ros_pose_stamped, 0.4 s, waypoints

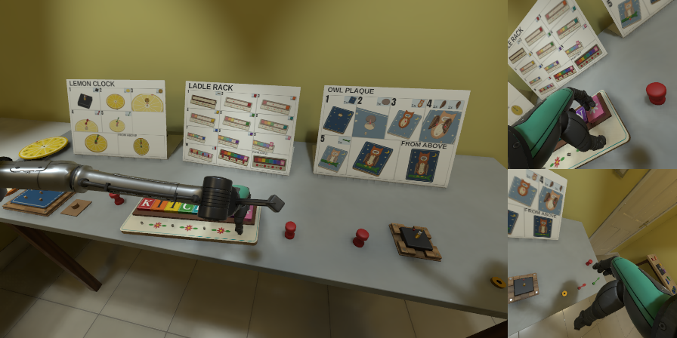R 419 -412 271, -1 0 -100, 69 -72 -1, 96, tips 15 -12 123, 21 106 124, 4 106 125, -13 107 122, -28 104 102. L 480 128 44, 3 0 -100, -100 -8 -3, 61, tips 15 -9 125, 23 -84 125, 6 -84 124, -10 -40 66, -22 -39 59. Base. Head 11 32. Camera 146 17 494, 76 17 -63, 20 -98 -3
right_pose: {position: {x: 0.4189, y: -0.4117, z: 0.2708}, orientation: {x: -0.927, y: -0.374, z: 0.002, w: 0.002}}
right_gripper: {position: 0.0960}
right_thumb: {thumb_x: 0.0150, thumb_y: -0.0120, thumb_z: 0.1231}
right_index: {index_x: 0.0211, index_y: 0.1057, index_z: 0.1242}
right_middle: {middle_x: 0.0040, middle_y: 0.1063, middle_z: 0.1253}
right_ring: {ring_x: -0.0125, ring_y: 0.1067, ring_z: 0.1216}
right_little: {little_x: -0.0281, little_y: 0.1044, little_z: 0.1022}
left_pose: {position: {x: 0.4795, y: 0.1280, z: 0.0437}, orientation: {x: -0.735, y: 0.678, z: -0.012, w: 0.009}}
left_gripper: {position: 0.0606}
left_thumb: {thumb_x: 0.0150, thumb_y: -0.0086, thumb_z: 0.1246}
left_index: {index_x: 0.0232, index_y: -0.0840, index_z: 0.1251}
left_middle: {middle_x: 0.0059, middle_y: -0.0845, middle_z: 0.1243}
left_ring: {ring_x: -0.0102, ring_y: -0.0402, ring_z: 0.0659}
left_little: {little_x: -0.0218, little_y: -0.0394, little_z: 0.0593}
base: {forward: 0.0000, left: 0.0000, turn_left: 0.000}
head: {pan: 0.199, tilt: 0.551}

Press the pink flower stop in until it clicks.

right_pose: {position: {x: 0.4211, y: -0.4115, z: 0.2700}, orientation: {x: -0.927, y: -0.374, z: 0.003, w: 0.002}}
right_thumb: {thumb_x: 0.0149, thumb_y: -0.0120, thumb_z: 0.1231}
left_pose: {position: {x: 0.4785, y: 0.1289, z: 0.0432}, orientation: {x: -0.735, y: 0.678, z: -0.001, w: 0.000}}
left_gripper: {position: 0.0613}
left_thumb: {thumb_x: 0.0149, thumb_y: -0.0089, thumb_z: 0.1247}
left_index: {index_x: 0.0235, index_y: -0.0850, index_z: 0.1255}
left_middle: {middle_x: 0.0068, middle_y: -0.0852, middle_z: 0.1263}
left_ring: {ring_x: -0.0102, ring_y: -0.0402, ring_z: 0.0658}
left_little: {little_x: -0.0216, little_y: -0.0394, little_z: 0.0594}
head: {pan: 0.201, tilt: 0.549}
